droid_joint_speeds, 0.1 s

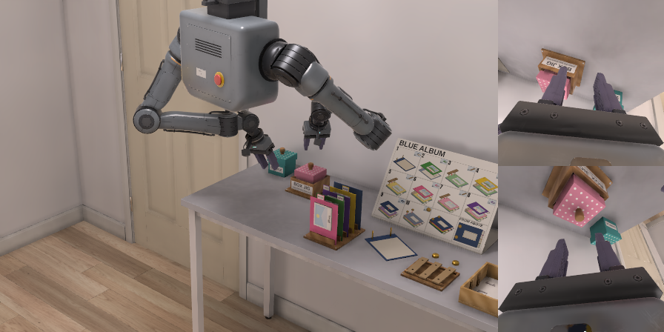R joints 44 26 -70 107 -57 -43 80, 420 37 205, 29 43 -86, -84 54 -1, 46. L joints -31 20 -33 128 23 -64 24, 279 123 133, 41 -14 -90, -12 97 -21, 46. Torso joints 674. Base. Camera -1353 -1715 1185, 59 71 -39, 77 -64 0

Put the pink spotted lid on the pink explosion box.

done
